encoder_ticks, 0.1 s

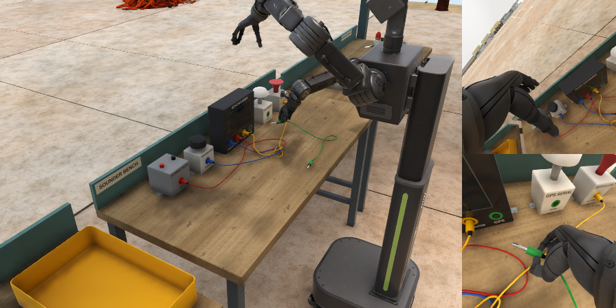R joints 57 35 -81 101 38 -73 125, 529 -77 72, 4 52 -85, 66 -65 -37, 4, tips 15 27 90, 15 49 91, 6 37 53, -8 35 47, -18 35 43. L joints -29 138 56 93 108 -72 43, 528 212 535, 0 0 -100, -100 0 0, 81, tips 13 10 103, 18 -89 104, 3 -90 105, -11 -90 102, -24 -88 86. Torso joints 795. Base. Camera -290 1558 973, 49 -71 -50, -84 -55 -3
2696,2447,1132,3193,2485,1213,3474,4,15,27,90,15,49,91,6,37,53,-8,35,47,-18,35,43,1722,3620,2684,3111,3272,1224,2543,81,13,10,103,18,-89,104,3,-90,105,-11,-90,102,-24,-88,86,795,0,0,2048

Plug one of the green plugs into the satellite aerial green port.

2677,2477,1187,3109,2552,1230,3537,0,16,36,86,17,41,87,6,37,53,-9,35,47,-18,35,43,1722,3620,2684,3111,3272,1224,2543,81,13,10,103,18,-89,104,3,-90,105,-11,-90,102,-24,-88,86,796,0,0,2048
